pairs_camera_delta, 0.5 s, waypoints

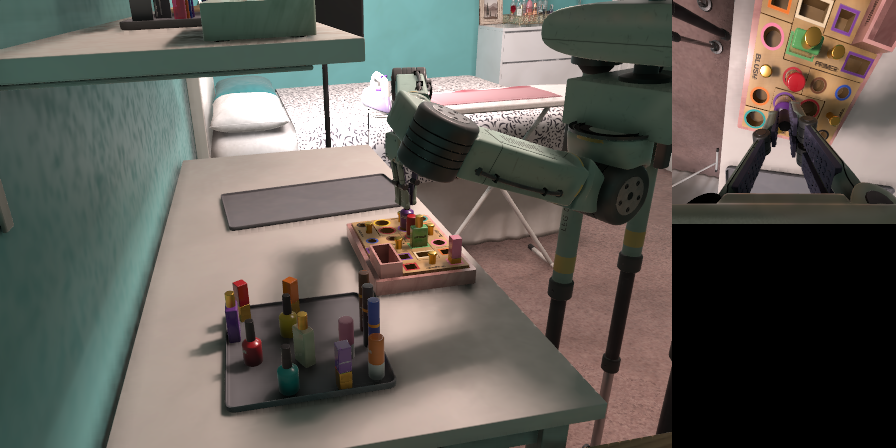R 158 -58 1217, 4 92 39, -90 21 -39, 12. Base. Camera 1344, -4 -92 -39

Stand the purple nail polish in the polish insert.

position x=+0 y=+4 z=+2 rotation rx=-0.1 ry=-0.3 rz=+0.6 grip=-5 | base forward=+0 left=+0 turn_left=+0.0
